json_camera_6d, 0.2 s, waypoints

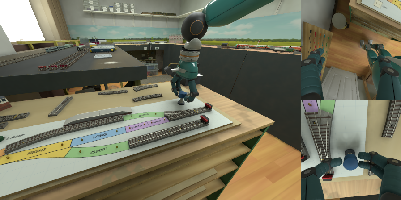R 127 -11 441, 0 84 54, -34 -51 79, 35, tips 0 -27 129, 12 25 130, -12 26 131. L -388 36 -241, 0 87 50, 79 -31 53, 126, tips 0 75 145, 12 -74 147, -12 -74 147. Base. Head -43 30. Camera 255, 0 -87 -49
{"right": {"position": [0.127, -0.011, 0.441], "rotation": [-0.939, 0.191, -0.287, -0.345, -0.510, 0.788], "gripper": 0.035, "thumb": [0.000, -0.027, 0.129], "index": [0.012, 0.025, 0.130], "middle": [-0.012, 0.026, 0.131]}, "left": {"position": [-0.388, 0.036, -0.241], "rotation": [-0.614, -0.390, 0.686, 0.789, -0.307, 0.532], "gripper": 0.126, "thumb": [0.000, 0.075, 0.145], "index": [0.012, -0.074, 0.147], "middle": [-0.012, -0.074, 0.147]}, "base": [0.000, 0.000, 0.000], "head": [-0.752, 0.516]}

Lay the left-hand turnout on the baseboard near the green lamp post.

{"right": {"position": [0.127, -0.020, 0.436], "rotation": [-0.939, 0.191, -0.287, -0.345, -0.510, 0.788], "gripper": 0.035, "thumb": [0.000, -0.027, 0.129], "index": [0.012, 0.025, 0.130], "middle": [-0.012, 0.026, 0.131]}, "left": {"position": [-0.388, 0.036, -0.241], "rotation": [-0.614, -0.390, 0.687, 0.789, -0.307, 0.532], "gripper": 0.126, "thumb": [0.000, 0.075, 0.145], "index": [0.012, -0.074, 0.147], "middle": [-0.012, -0.074, 0.147]}, "base": [0.000, 0.000, 0.000], "head": [-0.749, 0.515]}
